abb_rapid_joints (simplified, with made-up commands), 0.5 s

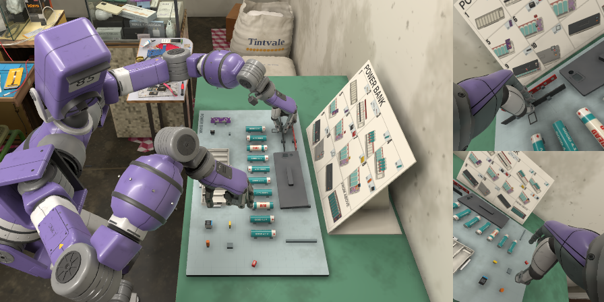R joints 138 60 -73 115 -101 93 -128, 509 -225 161, 0 -1 -100, 100 0 0, 51, tips 15 2 124, 15 92 126, 6 44 75, -10 41 66. L joints 118 40 -73 81 60 -74 41, 678 197 31, 1 0 -100, -100 0 -1, 0, tips 15 -39 124, 24 -52 126, 6 -53 125, -10 -40 62. Torso joints 341. Base. Camera 509 -857 911, -1 73 -68, 100 0 -1
T_ROB_R: MoveAbsJ [137.5,60.2,-72.6,114.6,-100.6,93.1,-127.7], v10, fine, tool0;
T_ROB_R: g_MoveTo 51.1;
T_ROB_R: Set_thumb [15.4,1.7,124.2];
T_ROB_R: Set_index [15.4,91.9,125.9];
T_ROB_R: Set_middle [6.1,43.8,74.5];
T_ROB_R: Set_ring [-10.1,40.7,66.1];
T_ROB_L: MoveAbsJ [117.7,39.9,-73.0,81.2,60.1,-74.1,40.8], v10, fine, tool0;
T_ROB_L: g_MoveTo 0.0;
T_ROB_L: Set_thumb [15.2,-39.4,124.2];
T_ROB_L: Set_index [23.9,-52.3,126.3];
T_ROB_L: Set_middle [6.2,-52.6,124.7];
T_ROB_L: Set_ring [-10.0,-40.2,62.4];
Set_torso [341.3];
Set_base [0.0,0.0,0.0];

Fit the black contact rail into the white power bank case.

T_ROB_R: Set_thumb [15.3,2.0,124.8];
T_ROB_R: Set_index [15.5,92.1,125.8];
T_ROB_R: Set_middle [6.1,43.9,74.6];
T_ROB_R: Set_ring [-10.1,40.8,66.2];
T_ROB_L: MoveAbsJ [118.8,39.7,-72.4,81.0,61.1,-75.4,39.7], v30, fine, tool0;
T_ROB_L: Set_thumb [16.1,-50.8,120.4];
T_ROB_L: Set_index [21.9,-43.9,123.2];
T_ROB_L: Set_middle [6.0,-50.1,123.3];
T_ROB_L: Set_ring [-9.9,-41.2,57.3];
Set_base [0.0,0.2,0.0];
